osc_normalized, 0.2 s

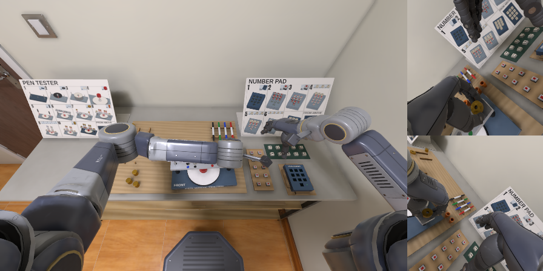R 439 -258 210, 0 0 -100, 93 37 0, 96, tips 15 -12 123, 21 106 124, 4 106 125, -13 107 122, -28 104 102. L 423 -117 124, 0 -1 -100, -96 29 0, 24, tips 15 -26 125, 24 -64 125, 6 -67 125, -10 -43 56, -22 -42 51. Base. Head 0 52. Camera 108 -1 675, 62 0 -79, 0 -100 0

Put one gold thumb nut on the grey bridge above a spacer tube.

[0.000, 0.000, 0.000, 0.000, 0.000, 0.000, -1.00, 0.000, 0.000, 0.000, 0.000, 0.000, 0.000, 0.000, 0.000, 0.000, 0.000, 0.000, 0.000, 0.000, 0.000, 0.000, 0.000, 0.000, 0.000, 0.000, 0.000, 0.000, 0.41, -0.001, 0.010, 0.000, -0.002, -0.017, 0.002, -0.001, -0.016, 0.002, 0.000, 0.000, 0.000, 0.000, 0.000, 0.000, 0.000, 0.000, 0.000, 0.000, 0.000]
